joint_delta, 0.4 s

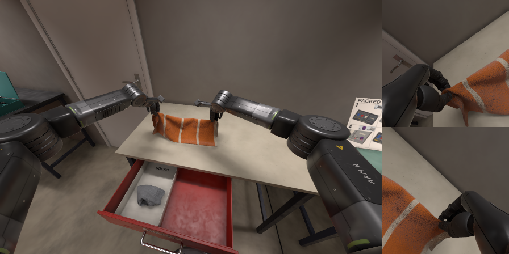R joints 91 22 -92 64 -126 60 -122, 696 -135 283, 11 -1 -99, 99 -9 11, 0, tips 15 40 125, 21 53 126, 1 51 125, -12 47 122, -28 49 109. L joints 95 31 -96 66 67 -47 39, 706 187 317, 17 -2 -99, -98 12 -17, 2, tips 17 -43 123, 22 -62 125, 8 -59 128, -12 -53 122, -28 -56 109. Torso joints 305. Base. Camera 97 -1 712, 78 -1 -63, -2 -100 0

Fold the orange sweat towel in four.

R546512523482539484417500t507543474i497473487m504488493l500500500 L521483513460512464498498t504464478i498519492m497517491r500500500 B500500500
